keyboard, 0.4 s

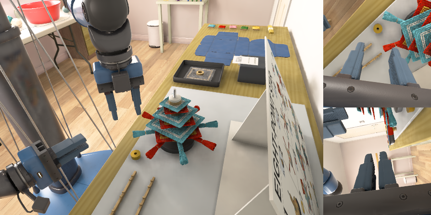R -222 375 375, 72 0 69, 0 100 0, 12. L -101 301 402, 0 100 1, 96 0 29, 44. Base. Camera 473, -3 59 80, 100 6 0

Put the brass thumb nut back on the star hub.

L> f76 e4
